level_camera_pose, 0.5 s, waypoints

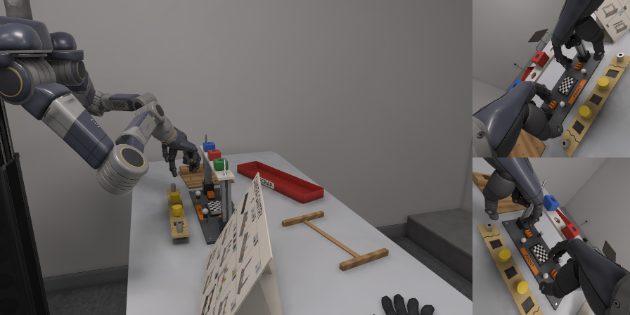R -186 397 1175, 0 100 0, 76 0 66, 54, tips 15 12 124, 24 81 125, 6 81 126, -10 40 66, -21 39 60. L -233 398 1314, 0 100 0, -98 0 21, 54, tips 15 -12 125, 24 -81 126, 6 -81 126, -10 -40 66, -22 -39 59. Base. Camera 1340, -1 29 96, 100 2 0
R454599544500600500576500566054t500500500i500500500m500500500r500500500l500500500 L442599579500600500402500521054t500500500i500500500m500500500r500500500l500500500 B500500500

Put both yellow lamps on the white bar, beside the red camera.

R446619539500600499566500575054l499501499 L441619567500600500406500533054l501500499
